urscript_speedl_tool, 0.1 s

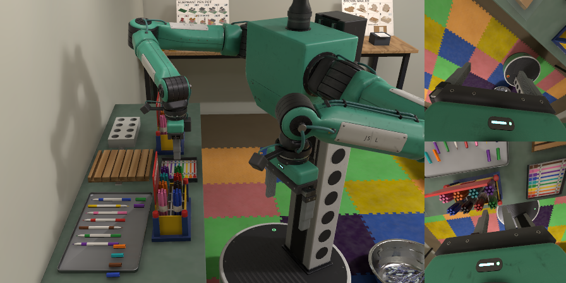R -107 641 1106, 0 100 -2, -4 2 100, 31. L 156 530 689, 0 100 0, -44 0 90, 110. Base. Camera 850, 0 48 88, 100 0 0

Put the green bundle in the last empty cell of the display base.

speedl(in_tool([-0.003, 0.144, -0.161, -0.10, 0.07, -0.01]), a=5) # right
rq_move(89) # right
speedl(in_tool([0.000, 0.000, 0.000, 0.00, 0.00, 0.00]), a=5) # left
rq_move(0) # left
set_base([0.000, 0.000, 0.00])
